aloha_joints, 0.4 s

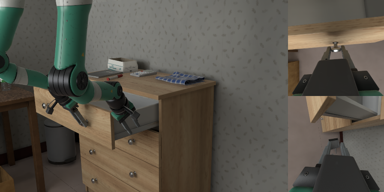R joints -25 -23 102 -2 -39 -58, 269 -81 81, 59 25 -77, 81 -18 56, 30. L joints -1 -33 104 -1 -40 2, 202 199 48, 51 0 -86, 0 -100 0, 34. Torso joints 335. Base. Camera -458 -966 500, 64 72 -25, 74 -67 -2
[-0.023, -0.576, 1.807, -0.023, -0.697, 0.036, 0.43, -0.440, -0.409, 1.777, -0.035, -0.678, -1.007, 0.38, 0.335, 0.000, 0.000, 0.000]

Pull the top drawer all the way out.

[0.007, -0.755, 1.870, 0.005, -0.660, -0.010, 0.00, -0.460, -0.421, 1.784, -0.056, -0.676, -0.974, 0.38, 0.335, 0.000, 0.000, 0.000]
